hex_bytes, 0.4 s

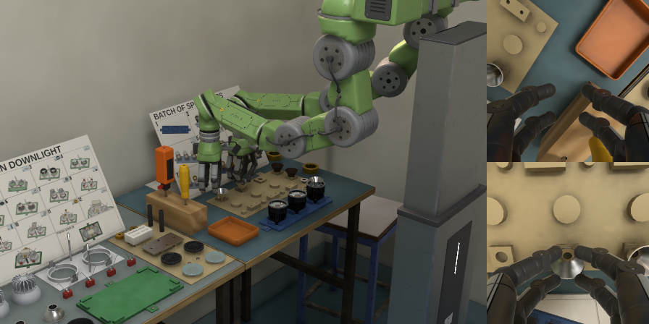R -3 947 2085, 0 100 0, -66 0 -75, 12, tips 19 -13 146, 18 15 146, -18 15 146, -18 -17 146. L -94 881 1880, 0 100 0, -12 0 -99, 27, tips 19 22 147, 18 -22 146, -18 -22 147, -18 21 147. Base. Camera 995, 0 39 92, 100 0 0

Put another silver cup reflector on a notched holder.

8A97FF64E800800800FFF80080080080080080080080680D800800800800800800800800800C77800800800800800800800800800800800800800800800
